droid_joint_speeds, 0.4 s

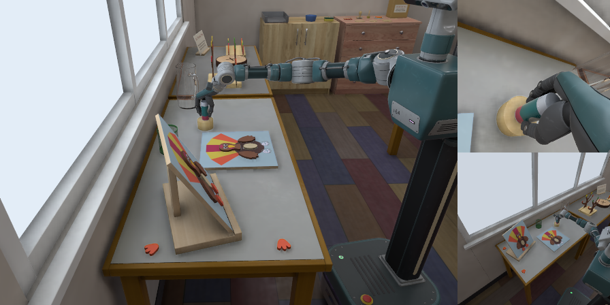R joints 66 53 -56 54 46 -63 41, 673 -529 68, 0 -1 -100, 77 -64 0, 24, tips 15 23 124, 24 64 125, 7 61 125, -10 43 56, -22 42 51. Torso joints 600. Base. Camera 807 847 685, -15 -85 -51, -98 18 -1

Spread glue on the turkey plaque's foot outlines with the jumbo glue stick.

[0.00, 0.00, 0.00, 0.00, 0.00, 0.00, 0.01, 0.89, -0.003, -0.032, 0.009, 0.003, 0.016, 0.006, 0.001, 0.011, 0.006, 0.000, 0.000, 0.000, 0.000, 0.000, 0.000, 0.000, 0.000, 0.000, 0.000]
